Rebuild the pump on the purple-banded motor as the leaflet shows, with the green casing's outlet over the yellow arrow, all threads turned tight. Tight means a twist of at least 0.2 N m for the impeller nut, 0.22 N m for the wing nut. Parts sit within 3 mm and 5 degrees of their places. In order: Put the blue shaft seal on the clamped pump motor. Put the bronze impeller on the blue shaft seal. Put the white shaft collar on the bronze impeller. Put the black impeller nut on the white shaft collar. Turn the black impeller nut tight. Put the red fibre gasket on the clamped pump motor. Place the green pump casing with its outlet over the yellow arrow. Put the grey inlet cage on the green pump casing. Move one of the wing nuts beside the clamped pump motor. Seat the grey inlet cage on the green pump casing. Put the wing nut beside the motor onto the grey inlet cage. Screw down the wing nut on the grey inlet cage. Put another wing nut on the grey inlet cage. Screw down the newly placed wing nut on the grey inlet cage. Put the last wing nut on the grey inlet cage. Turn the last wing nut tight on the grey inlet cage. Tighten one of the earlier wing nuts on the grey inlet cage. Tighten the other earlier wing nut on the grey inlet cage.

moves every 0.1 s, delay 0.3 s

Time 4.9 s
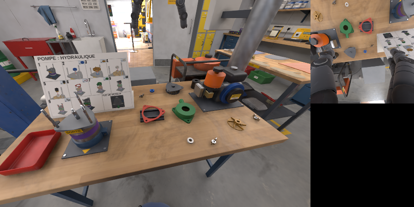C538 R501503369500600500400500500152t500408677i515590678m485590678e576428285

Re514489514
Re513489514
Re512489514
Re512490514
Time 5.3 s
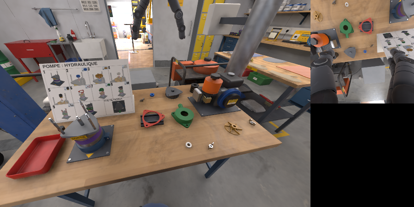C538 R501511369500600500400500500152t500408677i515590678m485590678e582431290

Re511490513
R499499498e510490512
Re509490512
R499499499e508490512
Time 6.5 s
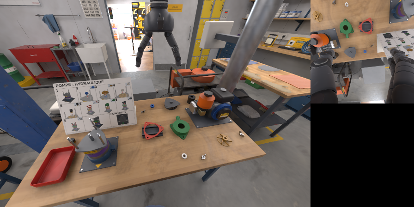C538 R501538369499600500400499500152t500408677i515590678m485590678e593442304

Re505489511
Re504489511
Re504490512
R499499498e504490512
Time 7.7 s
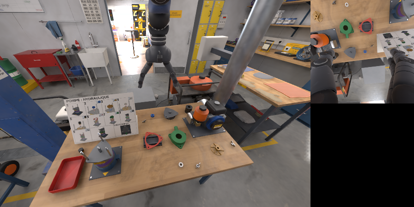C538 R500565368499600500400499500152t500408677i515590678m485590678e597453317

Re501495507
Re501495506
Re501496505
Re501497505
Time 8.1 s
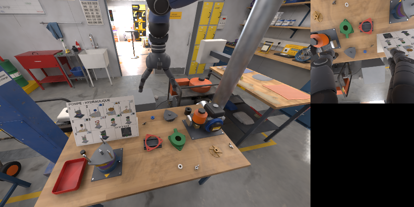C538 R500571368499600500400499500152t500408677i515590678m485590678e597456320

hold
Re501499504
hold
Re501498504
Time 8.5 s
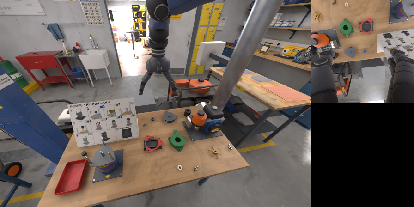C538 R500575368499600500400499500152t500408677i515590678m485590678e597457322

R499498499
hold
hold
hold
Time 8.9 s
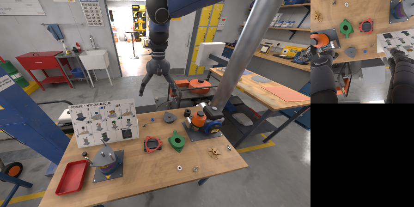C538 R500577368499600500400499500152t500408677i515590678m485590678e597458323

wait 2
R498499498
Re500499504
R499499499e500497506
R499499499e501496507
Re501496508
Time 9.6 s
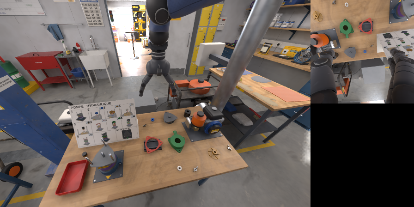C538 R500577368499600501400499500152t500408677i515590678m485590678e597458323

Re500495508
Re500494509
Re500493509
Re500492510
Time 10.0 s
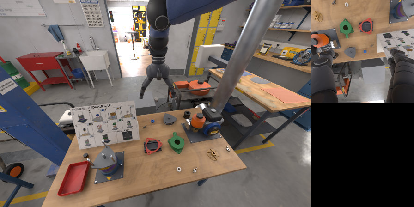C538 R500582368499600501400499500152t500408677i515590678m485590678e597461325

Re500492511
Re500492512
Re499492512
Re499492511
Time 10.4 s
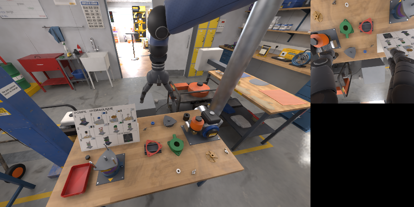C538 R500590368499600500400499500152t500408677i515590678m485590678e597465329

R499499498e499492510
Re500493510
Re499493511
Re499492511
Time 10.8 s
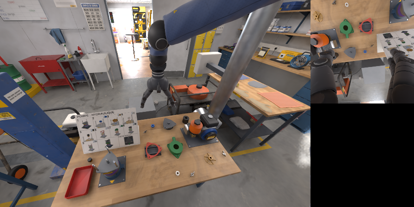C538 R500599368499600500400499500152t500408677i515590678m485590678e596469333

Re499492511
Re499493511
Re499492510
Re499493509
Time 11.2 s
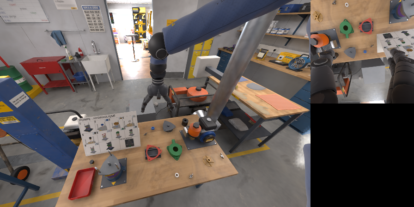C538 R500607368499600500400499500152t500408677i515590678m485590678e595473337

Re499495508
R499498498e500496507
Re500497506
Re500498505
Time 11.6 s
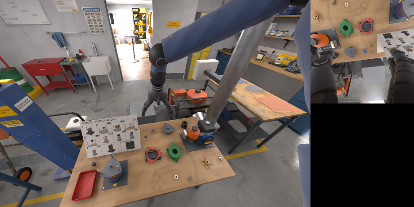C538 R500617368499600500400499500152t500408677i515590678m485590678e593479341

hold
Re500499503
hold
hold
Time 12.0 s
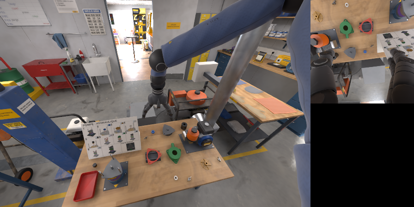C538 R500622368499600500400499500152t500408677i515590678m485590678e592482344

hold
hold
hold
hold
